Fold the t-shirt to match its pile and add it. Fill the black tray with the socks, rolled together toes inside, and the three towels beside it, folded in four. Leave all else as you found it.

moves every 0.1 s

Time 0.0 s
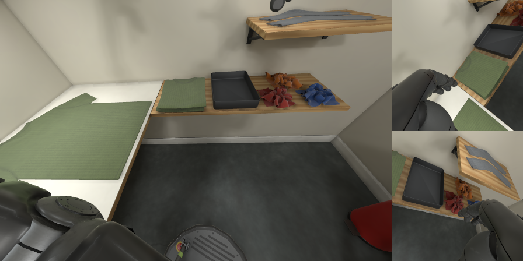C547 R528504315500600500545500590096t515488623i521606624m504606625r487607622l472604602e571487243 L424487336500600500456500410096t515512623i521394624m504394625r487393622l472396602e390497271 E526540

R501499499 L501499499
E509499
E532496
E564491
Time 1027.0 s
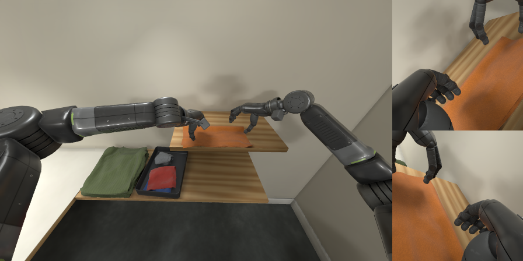C535 R546579369476595521430468564062t515508624i521585626m504585625r488586622l473588609e612575286 L500581362513596526456529415061t515491625i521415625m504415626r487414621l472412609e407542305 E500535

R490500518504493504500 L509500506505498498500
R491503516504493503500 L507502506505498498500
R492507515503493503500 L505504506504498498500
R494509513503494503500 L504506505504498498500
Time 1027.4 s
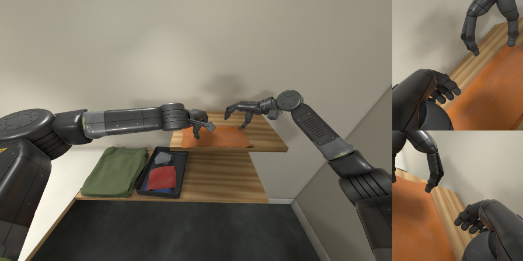C535 R542580376469592523426461555062t515508624i521585626m504585625r488586622l473588609e606577291 L504582365515593533459536416061t515491625i521415625m504415626r487414621l472412609e410545307 E500535

R495510510502495503500 L503507504503498498500
R496508507502497502500 L501506503503499499500
R497506504501498502500 L500504502502499499500
R498505502501499501500 L500504500
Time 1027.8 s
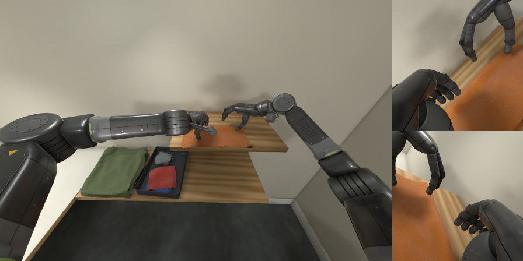C535 R540584381464590523424457549062t515508624i521585626m504585625r488586622l473588609e602580293 L506585367516592537462540417061t515491625i521415625m504415626r487414621l472412609e411548307 E500535

R499505500 L500504499
R499504499 L499503499
R499503499 L499503499
R499502499
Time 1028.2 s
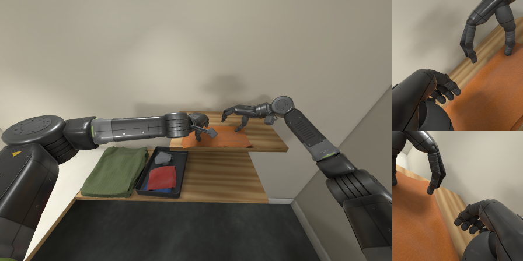C535 R540586381463590523424456549062t515508624i521585626m504585625r488586622l473588609e602581293 L506586367517591537463541417061t515491625i521415625m504415626r487414621l472412609e411549308 E500535

L499501498
hold
hold
Lt501502500
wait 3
R499501498500499500500 L499501500t501503500
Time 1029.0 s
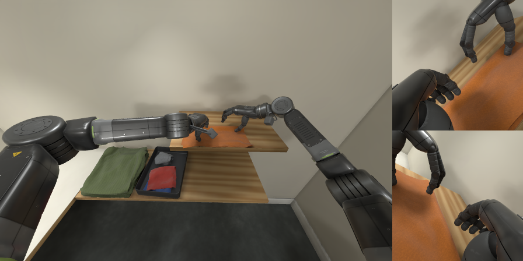C535 R540586382463590523424456549062t515509624i521585626m504585625r488586622l473588609e602581293 L506587367517591537462540417061t515491624i521415625m504415626r487414621l472412609e411550308 E500535

R499502498 L499501500501500500500
R498502499t500499500 L498501501501501500500
R498501499500501500500 L498501502
R498501499500502500500 L496502506500501500500e498498499
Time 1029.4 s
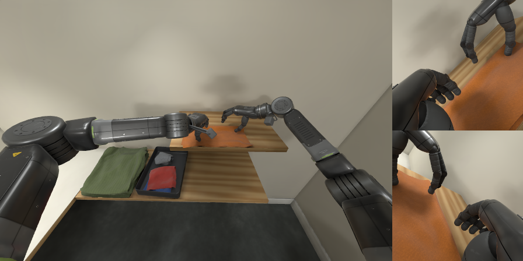C535 R540587382463590523424457548061t514509624i521585626m504585625r488586622l473588609e602581293 L506587368517591537462541417062t516492624i521415625m504415626r487414621l472412609e411550308 E500535

R498501499500502500500t501498500 L494502510500502500500t499502500
R498501498500503500500 L493502514501503500500
R497501498500503500500t502498500 L492501515501503500500
R497501497501503500500 L492501516501503500500t498502500
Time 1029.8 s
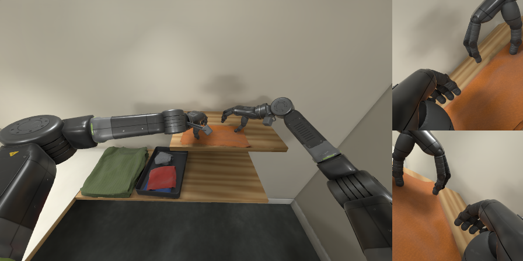C535 R540587381464590525426457551061t514509624i521585626m504585625r488586622l473588609e603581293 L504587373518591536459541419062t517492624i521415625m504415626r487414621l472412609e410549308 E500535

R498501497500503501500 L493501516t497502500
R498501497500503500500t502498500 L494502515501502499500
R497501497500503500500t502497500 L494502514501503500500
R496501497500503500500 L494502514501503500500
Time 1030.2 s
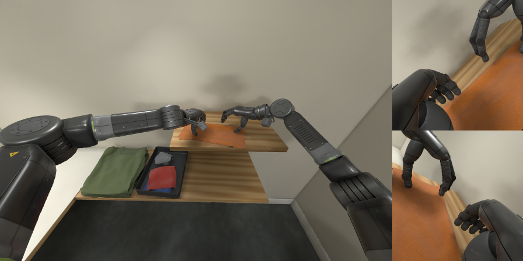C535 R539587381465590526428456554061t515509624i521585626m504585625r488586622l473588609e604582291 L502587379520591536456541420062t515492624i521415625m504415626r487414621l472412609e410549308 E500535

R496501497500503500500t502497500 L494502515501503500500
R496501497500503500500e504499497 L495502515501503499500t498501500
R495501497500503500500e504499497 L495502515
R495501497500503500500t502497501e503500497 L495501513501502500500
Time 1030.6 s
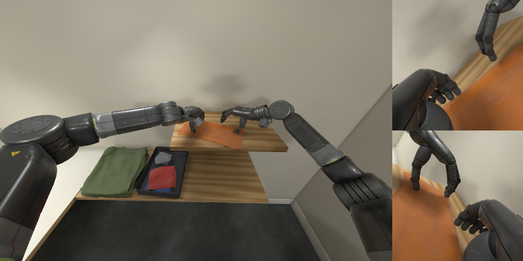C535 R538586380467590528430457556062t515509624i521585626m504585625r488586622l473588609e605581291 L501587384521591535453541422062t515492624i521415625m504415626r487414621l472412609e411549308 E500535

R495501497500503501500 L496501512501502500500
R496502498 L497501509
R497502498500501500500t502497500 L498501506501501499500
L498501503501501500500
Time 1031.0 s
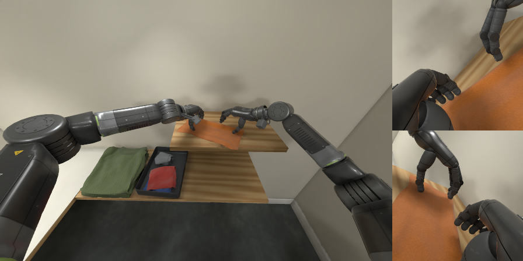C535 R537586379467590529432456558062t515508625i521585626m504585625r488586622l473588609e606581290 L500587388522591535452542423062t514492624i521415625m504415626r487414621l472412609e412549308 E500535

hold
R498502499
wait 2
R497502499500501500500 L498502503500501500500e501498500
R496503498500502501500 L497502507t499502500e503497501
